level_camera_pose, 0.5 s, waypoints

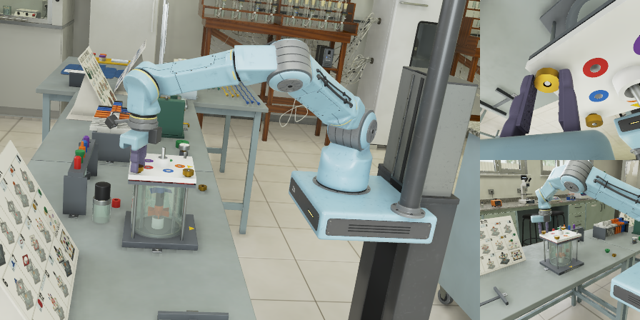R -188 436 1294, 0 100 0, 26 0 97, 26. Base. Camera 1421, 4 29 96, 99 -12 0
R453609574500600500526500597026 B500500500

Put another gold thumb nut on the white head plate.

R453608574500600499526501597038
